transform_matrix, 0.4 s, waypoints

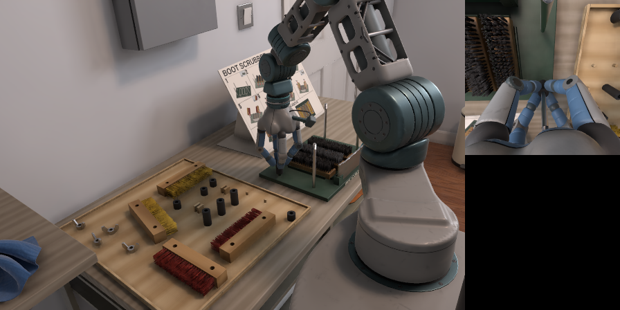R 462 -278 63, -1 2 -100, 74 67 1, 14, tips 0 -16 157, 18 0 157, 0 17 157, -15 0 156. Base. Camera -45 499 584, 58 -67 -47, -78 -62 -8
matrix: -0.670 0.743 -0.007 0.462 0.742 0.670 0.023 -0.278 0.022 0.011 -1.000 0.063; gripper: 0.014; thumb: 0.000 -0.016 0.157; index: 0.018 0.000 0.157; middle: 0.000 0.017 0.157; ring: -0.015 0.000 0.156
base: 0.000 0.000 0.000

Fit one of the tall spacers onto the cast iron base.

matrix: -0.669 0.743 -0.002 0.462 0.743 0.669 0.021 -0.279 0.017 0.012 -1.000 0.054; gripper: 0.000; thumb: 0.000 -0.015 0.156; index: 0.017 0.000 0.156; middle: 0.000 0.015 0.156; ring: -0.014 0.000 0.155
